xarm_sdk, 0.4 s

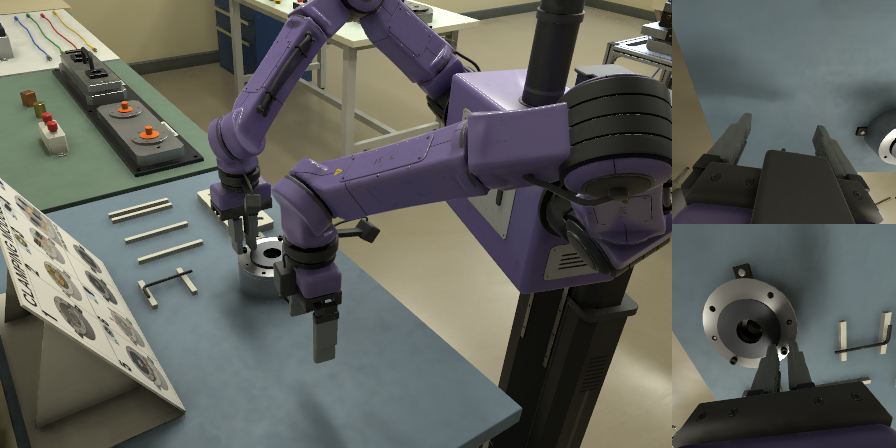R 515 -123 71, 0 0 -100, 96 30 0, 16. L 458 177 118, 0 0 -100, 13 -99 0, 88. Base. Camera 593 786 680, -22 -82 -53, -97 25 2
right.set_servo_cartesian([514.8, -122.7, 70.7, 179.8, 0.1, 107.2])
right.set_gripper_position(142)
left.set_servo_cartesian([457.6, 176.7, 117.9, 179.9, 0.3, 7.6])
left.set_gripper_position(799)
base.move(0.0, 0.0, 0.0)

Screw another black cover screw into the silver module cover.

right.set_servo_cartesian([514.9, -127.2, 82.6, 179.8, 0.2, 114.3])
right.set_gripper_position(173)
left.set_servo_cartesian([457.8, 176.6, 117.7, 179.9, 0.3, 7.6])
